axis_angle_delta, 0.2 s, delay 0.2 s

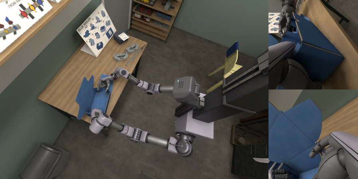R 709 -50 906, -9 99 -14, 99 8 -9, 30, tips 15 16 124, 23 78 126, 5 43 74, -11 40 66, -27 38 59. L 692 157 846, 41 5 -91, -11 99 0, 22, tips 15 -31 124, 23 -70 125, 5 -67 126, -12 -63 122, -31 -59 109. Base. Camera 429 355 1940, 3 -43 -90, -96 -27 10

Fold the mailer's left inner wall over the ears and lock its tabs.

right position: -0.3 0.0 -0.8; rotation: 0.63 0.78 0.01 0.2; gripper: 3.2; thumb: -0.7 -0.2 0.0; index: 0.0 0.0 0.0; middle: 0.0 0.0 0.0; ring: 0.0 0.0 -0.1; little: 0.0 0.0 0.0
left position: -0.2 0.0 -0.1; rotation: -0.19 0.87 0.45 0.1; gripper: 0.1; thumb: 0.4 -3.4 -1.6; index: -0.1 2.0 -0.6; middle: 0.0 1.0 -0.4; ring: 0.0 0.5 -0.2; little: -0.1 -0.4 0.0
base: 0.0 0.0 0.0
